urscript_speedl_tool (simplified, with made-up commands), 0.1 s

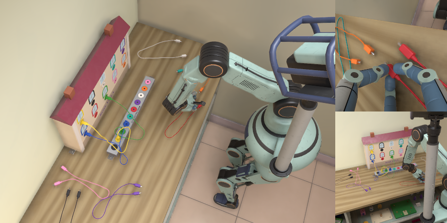R 193 1603 974, 42 73 54, -45 69 -57, 11, tips 0 -13 146, 13 5 147, -13 5 147. Base. Camera 2420, 4 87 49, 100 -4 0

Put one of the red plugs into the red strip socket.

speedl(in_tool([0.000, -0.014, -0.017, 0.00, 0.00, 0.00]), a=5)
rq_move(255)
set_thumb([0.000, 0.068, -0.041])
set_index([-0.088, -0.050, -0.063])
set_middle([0.089, -0.055, -0.063])
set_base([0.000, 0.000, 0.00])
